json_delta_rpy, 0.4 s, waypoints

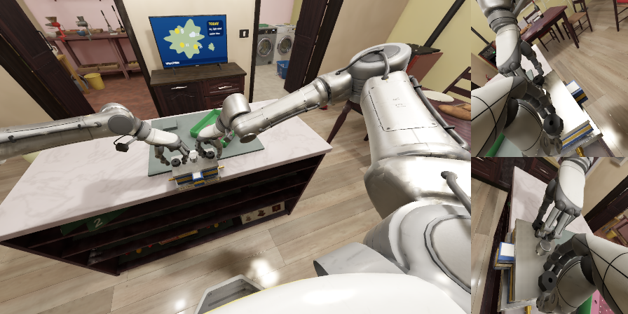R 591 -75 113, 0 -2 -100, 55 84 -2, 43, tips 14 21 134, 26 80 135, 7 80 135, -11 44 71. L 597 63 114, 0 1 -100, 0 100 1, 43, tips 14 -21 134, 26 -80 135, 7 -80 135, -11 -43 71. Base. Head -19 46. Camera 132 -26 564, 66 -22 -72, -32 -95 0

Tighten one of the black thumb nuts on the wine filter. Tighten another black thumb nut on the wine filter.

{"right": {"position": {"x": 2.6, "y": 0.8, "z": 2.4}, "rotation": {"roll": 0.6, "pitch": -0.1, "yaw": 31.0}, "thumb": {"thumb_x": 0.3, "thumb_y": 0.1, "thumb_z": 0.1}, "index": {"index_x": 0.0, "index_y": 0.1, "index_z": 0.0}, "middle": {"middle_x": 0.0, "middle_y": 0.1, "middle_z": 0.0}, "ring": {"ring_x": 0.0, "ring_y": 0.0, "ring_z": 0.2}}, "left": {"position": {"x": -0.7, "y": 0.8, "z": 0.0}, "rotation": {"roll": -0.7, "pitch": -0.3, "yaw": 30.9}, "grip": 0.42, "thumb": {"thumb_x": 0.1, "thumb_y": -0.7, "thumb_z": 0.0}, "index": {"index_x": -0.5, "index_y": 0.4, "index_z": 0.0}, "middle": {"middle_x": 0.0, "middle_y": -0.2, "middle_z": 0.1}, "ring": {"ring_x": 0.1, "ring_y": 0.2, "ring_z": 0.2}}, "head": {"pan": 0.1, "tilt": 0.0}}
